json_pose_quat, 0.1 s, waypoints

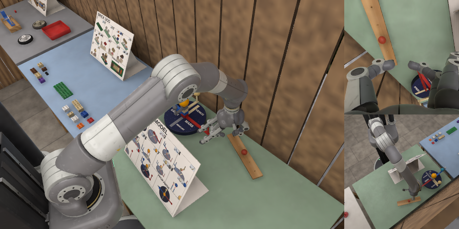R 658 196 877, -1 0 -100, -96 27 1, 31, tips 0 -28 158, 30 121 160, 0 26 160, -30 124 157. Base. Camera 267 -456 1881, 15 65 -75, 94 -32 -9
{"arm": {"position": [0.658, 0.196, 0.877], "rotation": [0.005, 0.602, -0.798, -0.004], "gripper": 0.031, "thumb": [0.000, -0.028, 0.158], "index": [0.030, 0.121, 0.160], "middle": [0.000, 0.026, 0.160], "ring": [-0.030, 0.124, 0.157]}, "base": [0.000, 0.000, 0.000]}

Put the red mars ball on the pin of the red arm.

{"arm": {"position": [0.688, 0.158, 0.850], "rotation": [0.002, 0.585, -0.811, -0.001], "thumb": [0.000, -0.029, 0.158], "index": [0.030, 0.125, 0.157], "middle": [0.000, 0.025, 0.160]}, "base": [0.000, 0.000, 0.001]}
